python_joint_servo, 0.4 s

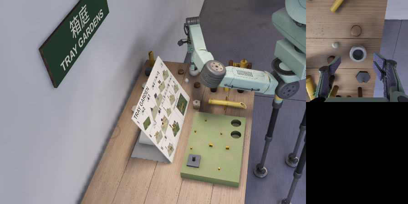R joints 5 110 82 99 69 95 -71, 489 -416 928, 0 1 -100, -57 -82 -1, 86. Torso joints 588. Base. Camera 1095 949 2091, -18 -70 -69, -94 33 -10
arm.servo_j([0.094, 1.920, 1.434, 1.720, 1.196, 1.657, -1.246])
arm.gripper.move(0.086)
torso.move(0.588)
base.move(0.000, 0.000, 0.000)

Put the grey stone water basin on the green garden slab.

arm.servo_j([0.097, 1.915, 1.442, 1.730, 1.214, 1.638, -1.254])
